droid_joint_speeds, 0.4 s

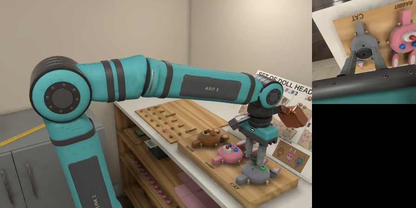R joints -2 -13 118 0 75 -8, 513 15 124, 0 0 -100, -17 99 0, 37. Base. Camera -10 -617 666, 28 87 -41, 95 -32 -3

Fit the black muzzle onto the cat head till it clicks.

[0.01, 0.01, 0.09, 0.00, -0.10, 0.01, 0.73, 0.000, 0.000, 0.000]
